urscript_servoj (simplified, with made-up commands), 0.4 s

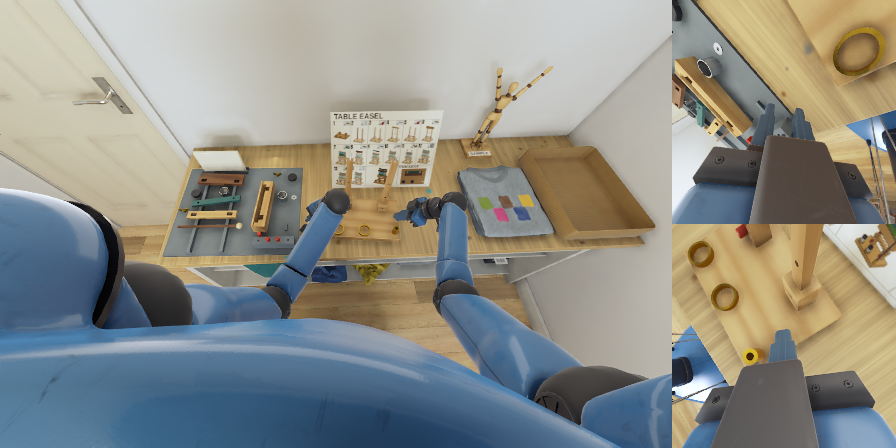R joints 4 24 62 38 -81 -85, 605 -116 796, 14 60 -79, 97 -23 0, 0. L joints -18 8 94 -27 -103 -29, 491 188 826, 11 42 -90, -64 -67 -39, 27. Torso joints 685. Base. Camera 95 14 1593, 47 10 -88, 21 -98 0
right: servoj([0.0671, 0.4156, 1.0843, 0.6578, -1.4140, -1.4843])
right: rq_move(255)
left: servoj([-0.3066, 0.1400, 1.6479, -0.4635, -1.7902, -0.5140])
left: rq_move(181)
set_torso([0.685])
set_base([0.000, 0.000, 0.0000])

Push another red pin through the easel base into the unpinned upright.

right: servoj([0.0660, 0.4155, 1.0835, 0.6570, -1.4127, -1.4838])
right: rq_move(254)
left: servoj([-0.3041, 0.1130, 1.6459, -0.5914, -1.8456, -0.8062])
